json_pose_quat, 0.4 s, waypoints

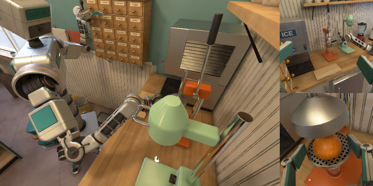R 687 -562 218, 90 -8 -42, -8 -100 0, 99. L 425 226 564, 35 -93 -7, -90 -32 -29, 144. Camera 307 -945 752, 31 70 -64, 92 -39 2
{"right": {"position": [0.687, -0.562, 0.218], "rotation": [0.023, 0.842, -0.035, 0.538], "gripper": 0.099}, "left": {"position": [0.425, 0.226, 0.564], "rotation": [0.301, 0.534, -0.500, 0.612], "gripper": 0.144}}

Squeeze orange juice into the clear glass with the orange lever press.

{"right": {"position": [0.593, -0.553, 0.261], "rotation": [0.022, 0.843, -0.035, 0.537]}, "left": {"position": [0.424, 0.226, 0.564]}}
